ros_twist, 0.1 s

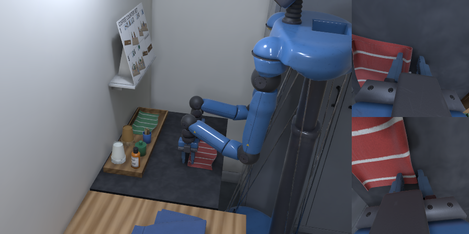R 418 -82 17, -3 -1 -100, 99 13 -4, 34. L 394 121 14, -4 -1 -100, 99 13 -5, 35. Base. Camera 7 1572 1101, 27 -83 -49, -94 -33 4

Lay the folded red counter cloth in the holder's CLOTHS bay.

right_twist: {linear: {x: -0.004, y: -0.003, z: -0.005}, angular: {x: 0.00, y: 0.00, z: 0.00}}
right_gripper: {position: 0.034}
left_twist: {linear: {x: 0.000, y: 0.001, z: -0.005}, angular: {x: 0.00, y: 0.00, z: 0.00}}
left_gripper: {position: 0.035}
cmd_vel: {linear: {x: 0.000, y: 0.000}, angular: {z: 0.00}}
